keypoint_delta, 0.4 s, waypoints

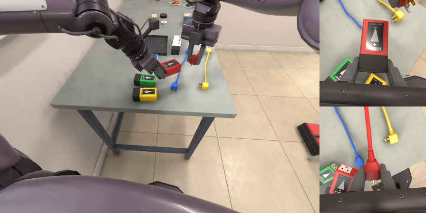R 130 290 442, 0 100 -1, 86 0 -51, 27. L -2 326 418, 50 82 29, 49 1 -87, 49. Camera 1239, 0 80 60, 100 0 0

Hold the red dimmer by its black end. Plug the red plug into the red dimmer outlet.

R501500504524501489476501513 L580464402479499565452500517
